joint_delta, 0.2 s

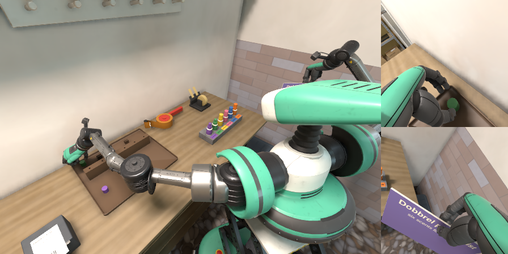R joints 130 87 -73 117 -95 107 -136, 395 -394 342, 0 0 -100, 94 -34 0, 0, tips 15 39 124, 22 52 126, 5 52 125, -10 43 56, -22 42 51. L joints 87 66 -79 41 52 -62 86, 541 758 55, 28 5 -96, 11 -99 -2, 39, tips 15 -20 125, 24 -74 126, 6 -74 125, -10 -40 66, -21 -39 59. Torso joints 210. Base. Camera -159 440 717, 72 -27 -63, -34 -94 2

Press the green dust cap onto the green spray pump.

R500500500500500500500500t503522490i498488495m500491495r500499500l500500500 L489498500500500507508494t500495499i500502500m500501500r500500500l501500500 B500500500
